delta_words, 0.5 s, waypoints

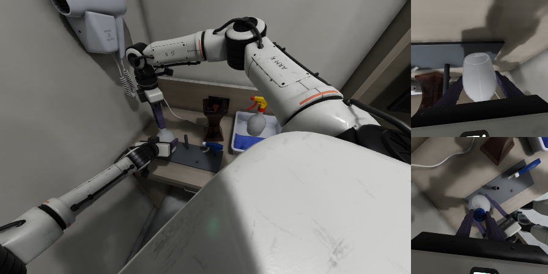R -194 385 456, 0 100 0, 55 0 -84, 33. L -193 499 459, 7 56 83, -100 0 8, 89. Base. Head -47 46. Camera 566, 0 72 69, 100 0 0

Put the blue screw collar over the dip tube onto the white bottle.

R down 2 cw 39 open 13 L down 1 tipaway 0 close 10 B500500500 E501500
